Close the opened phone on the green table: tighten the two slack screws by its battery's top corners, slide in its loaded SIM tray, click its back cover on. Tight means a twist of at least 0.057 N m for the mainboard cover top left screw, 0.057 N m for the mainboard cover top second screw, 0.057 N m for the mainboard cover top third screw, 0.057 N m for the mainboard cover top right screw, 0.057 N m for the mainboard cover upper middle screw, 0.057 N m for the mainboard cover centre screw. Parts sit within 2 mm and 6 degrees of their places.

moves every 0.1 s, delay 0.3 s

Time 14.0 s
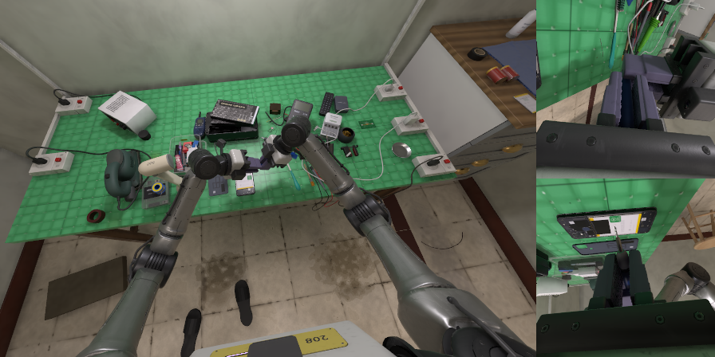C566 R495643323446582482532500405012e573636277 L491639321579556526553417518013e418645243

hold
hold
hold
hold
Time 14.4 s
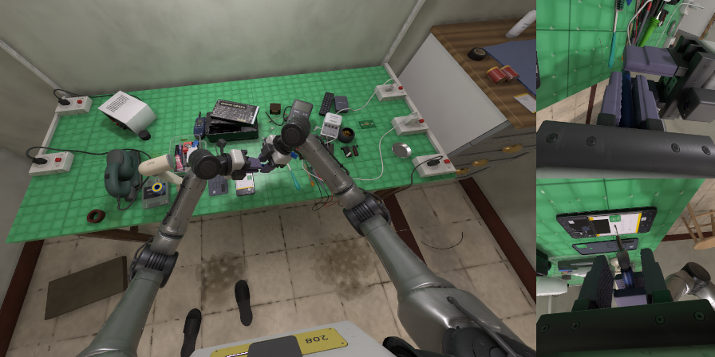C566 R495643323446582482532500405034e573636277 L491639321579555526553417518013e418645243

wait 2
R502498500 L497501502499500503500
R505494501 L492502504497500509500
R507491501502497500540 L486504507494500517500
R508490500507492499540 L478507511491501526500
R508495495515484498540 L471507514489501533500
R506504488523475497540 L467506515489500536500
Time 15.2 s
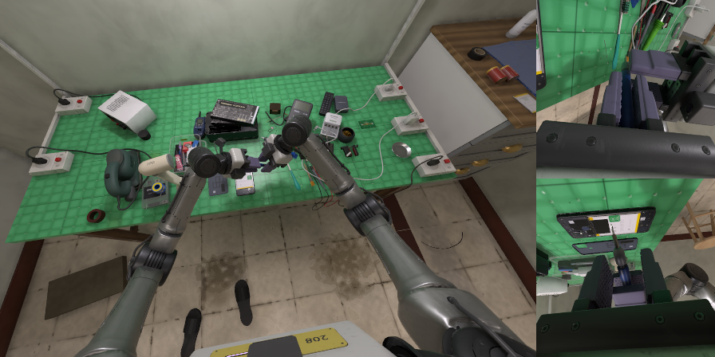C566 R496642323446582482532500405034e574636278 L490639322575561525557421519013e417643245

R503512482529468497540 L468506514489500535500
R502515480532464496540 L471507512489500533500
R501516479532462494535 L478507509491500526500e504471524
R501516480531461492500 L486508506495500516500e500479515
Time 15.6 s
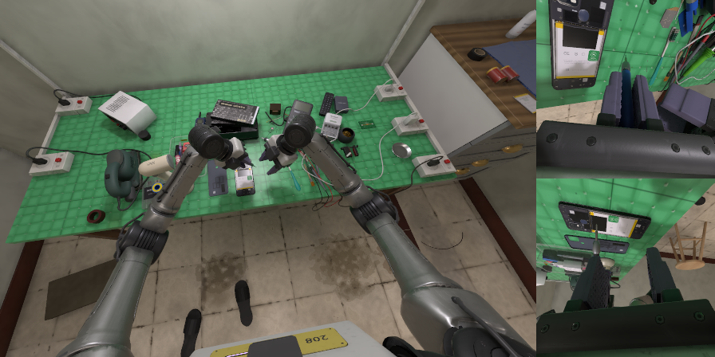C566 R499640320452587488553518417050e579634278 L478642327540591513586458528013e414630260

R501516480529461490500 L492509503498500508500e499489507
R501516479528460487500 L497507500499500503500
R501515480526461485500 L500504499
R501514482525463484500 L501502500
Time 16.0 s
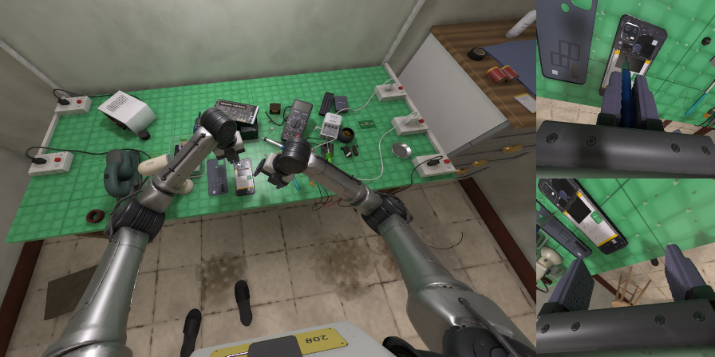C566 R499647311461592507588539475086e587633277 L468645332503600501595497531013e415617270

R501511485521470487500e505490507
R500508489514479491500 L500500500
R500504494507488495500
R500502498503495498500
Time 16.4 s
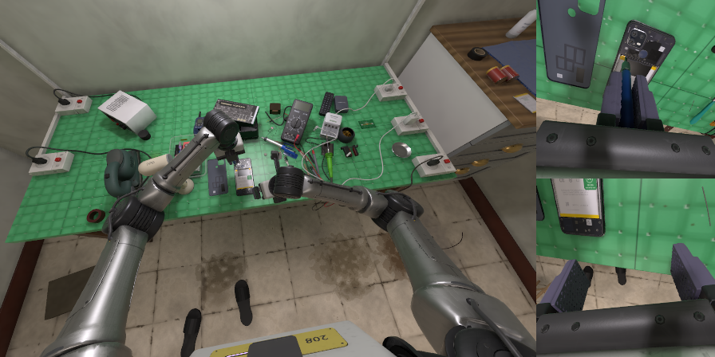C566 R500654303472592526590515542094e591629279 L467648332500600500595500531013e415617270

hold
R500500499500500500500
hold
hold
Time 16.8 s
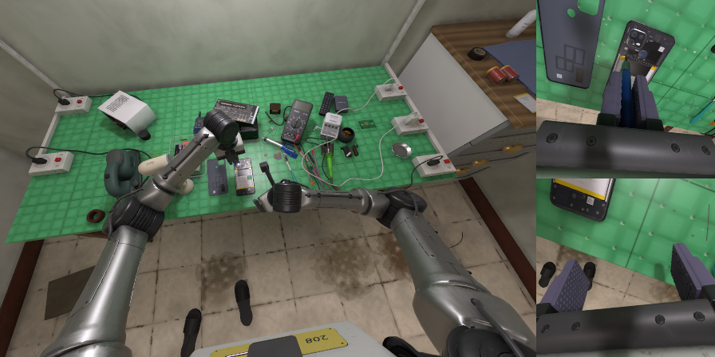C566 R500656300474591534579500561094e593627280 L467648332500600500595500531013e415617270

hold
L499501500
L499502500
L499502500
L500502500
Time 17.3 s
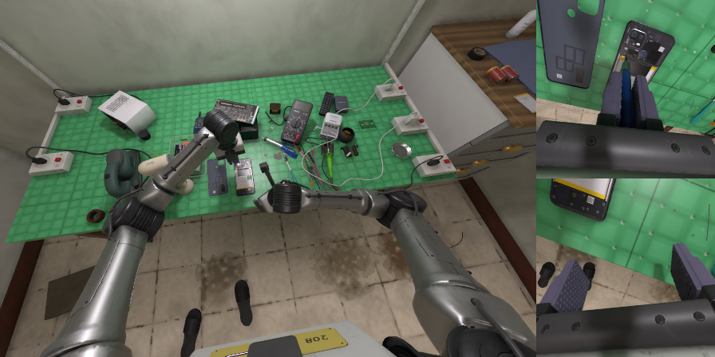C566 R500656299474590534579500561094e593627280 L467648332501600500595499531013e415617270

L500502500
L500502499
L500502499
L500503499
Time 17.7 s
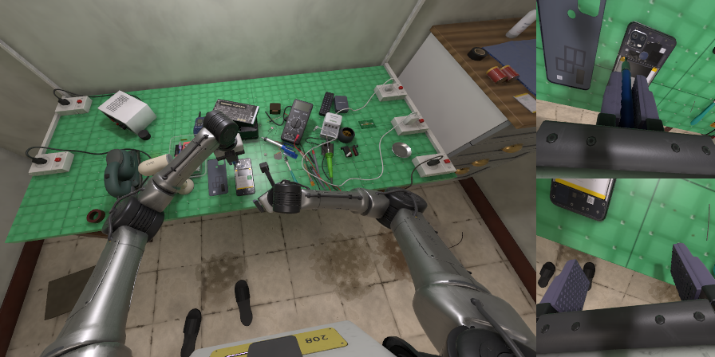C566 R500656299474591534579500561094e592627280 L467648332501600500595499531013e415617270

hold
hold
hold
L500503499500500500504
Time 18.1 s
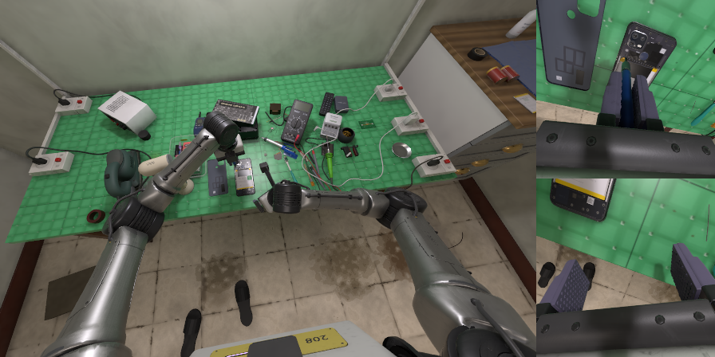C566 R500656299474591534579500561094e593627280 L467649332501600500595499531013e415617270

hold
L500503499499487500500
R500500500 L500502499499464500500
L500502500500447501500
L501502500500442501500
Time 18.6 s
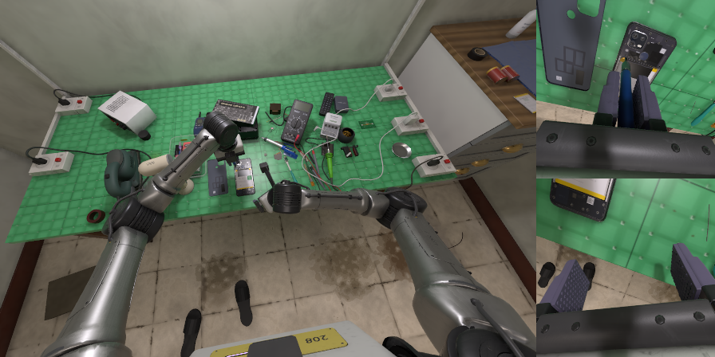C566 R500656299474591534579500561094e593627280 L467649332501600500594499534017e415617270

L501502499500441500500
L500502499500441500500e514514493
L500502499500454500497
L500502500500477500500
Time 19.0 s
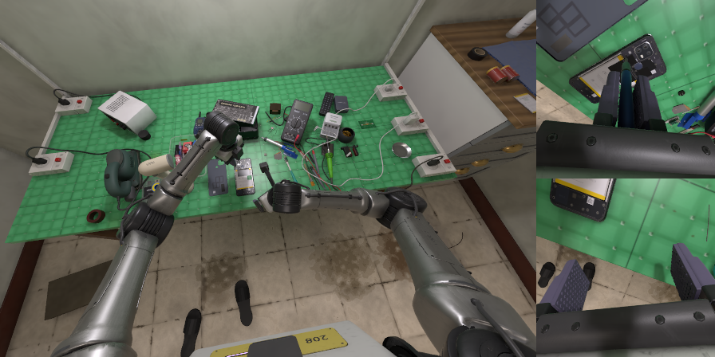C566 R500656300474591534579500561094e592627280 L467649332500600500544500590017e420623268

hold
hold
hold
L500502499500500500497
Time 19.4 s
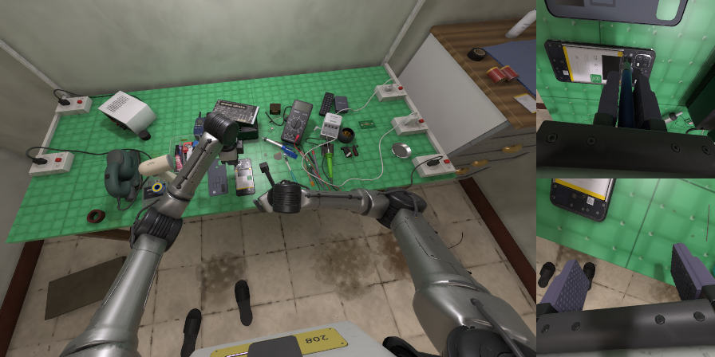C566 R500657300474591534579500561094e592627280 L467649332500600500493500600017e425627266

hold
hold
L500502499500513500500e487489505
L500502499500537500500e474476510
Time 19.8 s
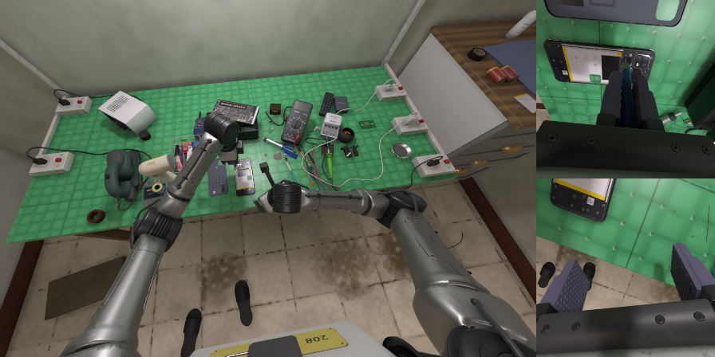C566 R500656300474591534579500561094e592627280 L467649332500600501493499600013e425627266

L499502499499553500500
L499502499499558500500e484481507
L501501499500558500500
L500501500500558500500
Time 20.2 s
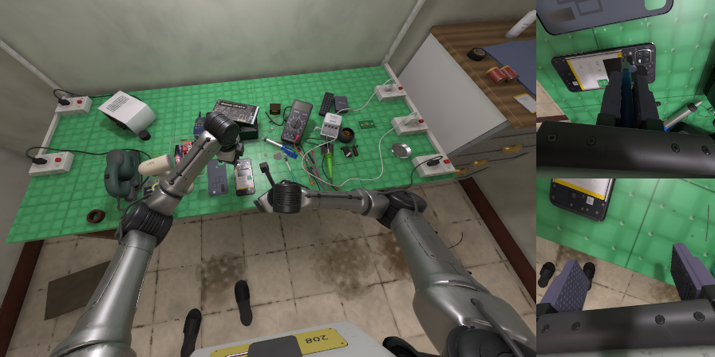C566 R500656300474590534579500561094e593627280 L467649332500600501528499596013e419622268

L500501500499559500500
L500501500500558500500
L500501499500558500500
L500501499500558500500e493485505
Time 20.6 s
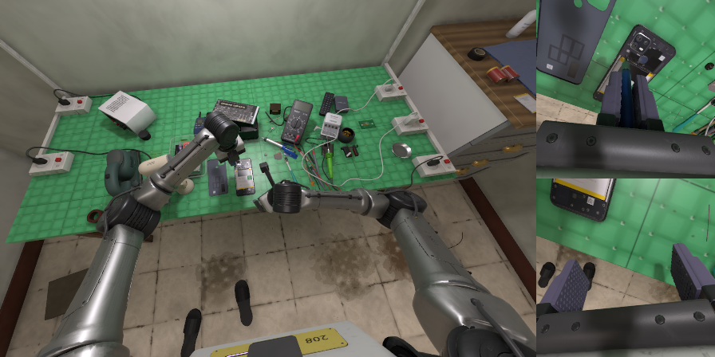C566 R500656300474591534579500561094e593627280 L467649332500600500592500539013e414615271

L501501500500558500500
L501501500500558500500
L501501500500558500500
L501501499500558500500
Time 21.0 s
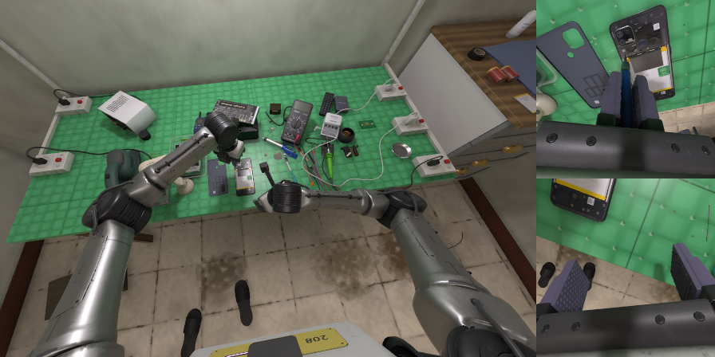C566 R500656300474590534579500561094e593627280 L467649332500600500589500454013e411609273

L501501499499558500500
L501501499499559500500
L501501499500559500500
L501501499500558499500
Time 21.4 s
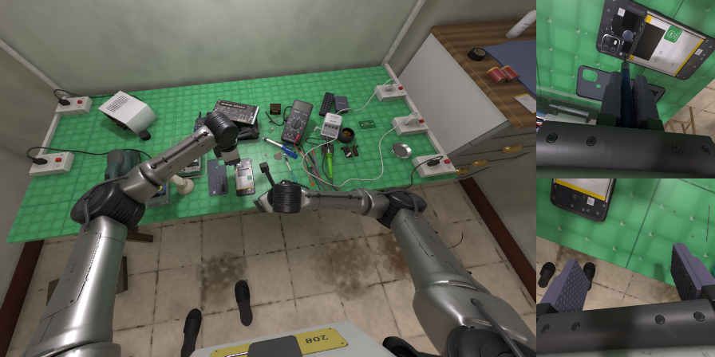C566 R500656300474590534579500561094e593627280 L467649332500600500521500402013e409604274

L500501499499558500500
L500501499499558500500
L500501499500558500500
L500501499500558500500
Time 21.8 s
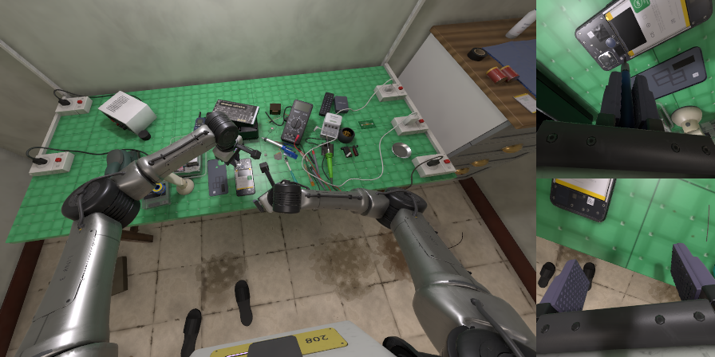C566 R500656300474591534579500561094e593627280 L467649332500600500438500422013e408600275

L500501499500545500500
L500501500499521500500
hold
L500501500500500500500
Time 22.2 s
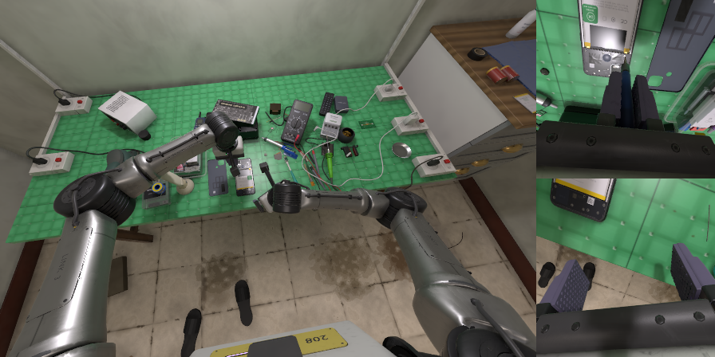C566 R500656300474591534579500561094e593627280 L467649332500600500400500496013e407597276

hold
L500501499
L500502499
L499502499500500500503
hold
L500502499500486500500
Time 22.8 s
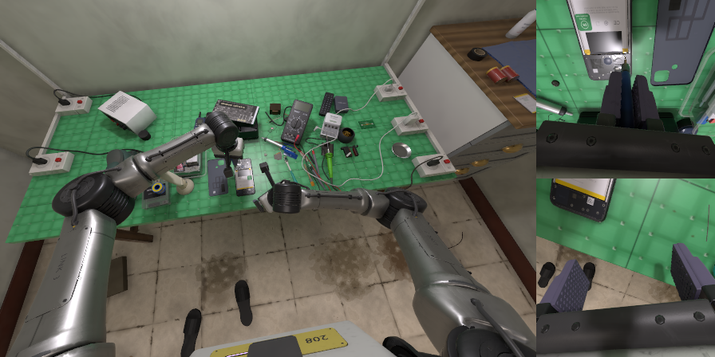C566 R500656300474591534579500561094e592627280 L467649332500600500400500507013e407596276

L500502499500463500500
L500502499500447500500
L500502499500441500500
L500502500500440500500e502508498
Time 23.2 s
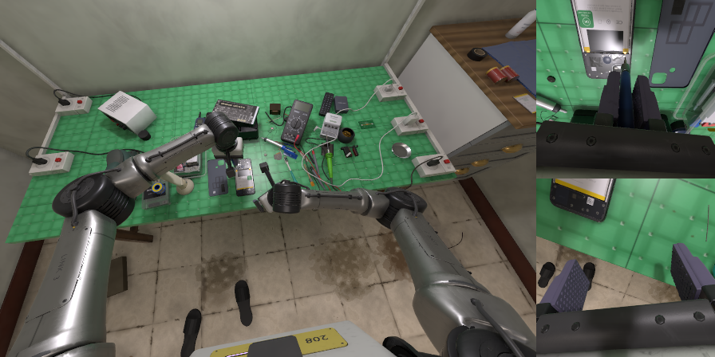C566 R500656300474591534579500561094e592627280 L467649332500600500400500492016e407597276

L500502500499440500500
L500502500500440500500
L500502499500441500500
L500502499500441500500
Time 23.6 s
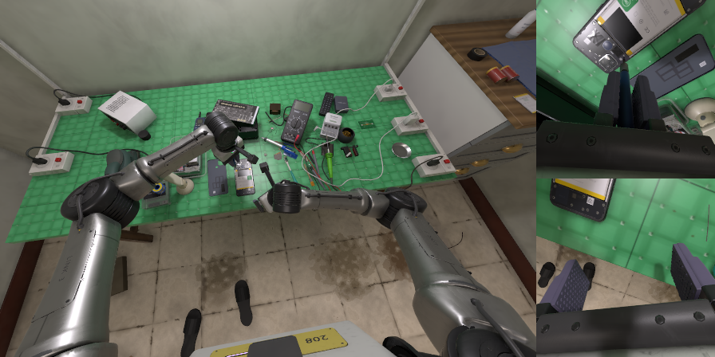C566 R500656300474591534579500561094e592627280 L467649332500600500441500419016e407600275

L500502499500440500500
L500502500500440500500e504511497
L500502500500441500500
L500502500500441500500
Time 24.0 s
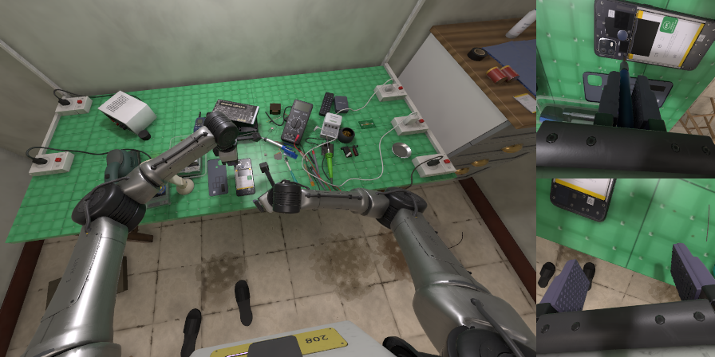C566 R500656300474591534579500561094e592627280 L467649331500600500525500403016e409605274

L501502499500440500500
L500502499500440500500
L500502499500441500500e507512496
L500502500500441500500
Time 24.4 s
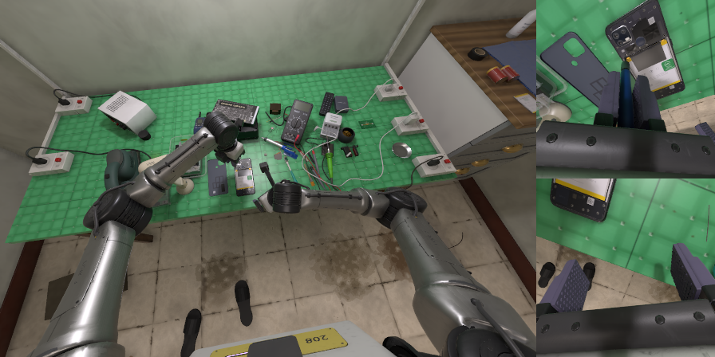C566 R500656300474591534579500561094e592627280 L467649332500600500591500458016e411610272

L500502500500440500500
L500502499500440500500
L500502499500441500500
L500502500500441500500e512514495
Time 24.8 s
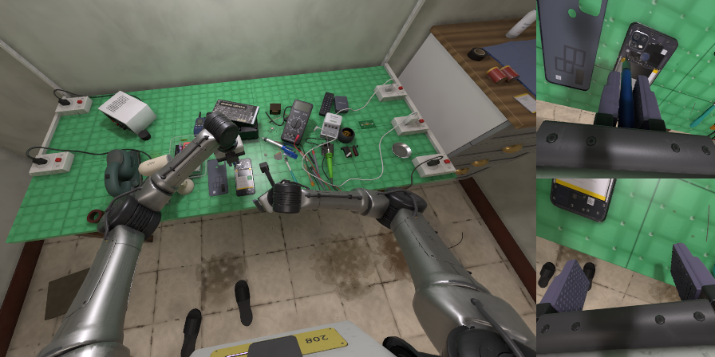C566 R500656300474591534579500561094e592627280 L467649332500600500590500543016e414616270

L500502500500440500500
L499502500500453500497
L500502499500477500500
hold
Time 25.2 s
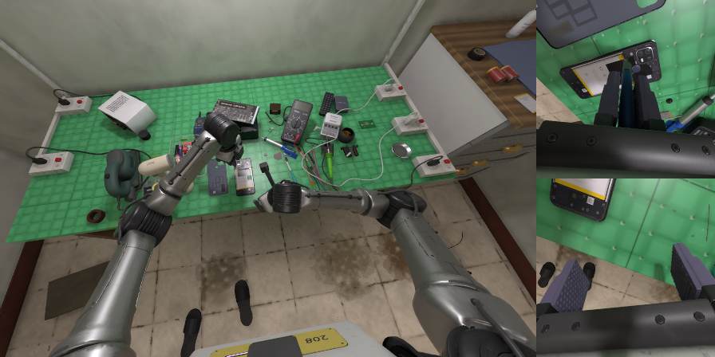C566 R500656300474591534579500561094e592627280 L467649332500600500524500597016e419622268

L499502499500498500497
hold
L499502499499499500500
hold
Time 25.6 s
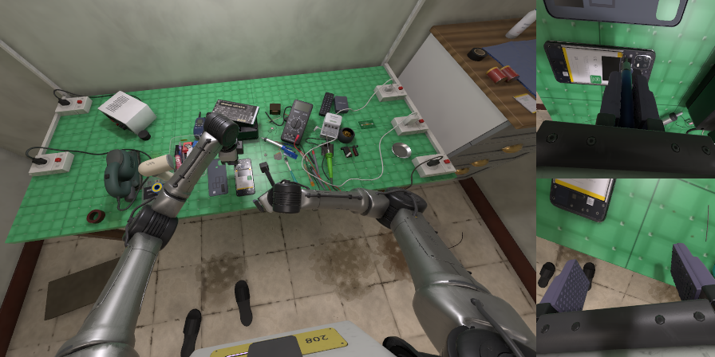C566 R500656300474590534579500561094e592627280 L467649332500600501494499600013e422625267

hold
hold
L500500499e497497501
L500499500500500500500e494494503
L499497500e494493503
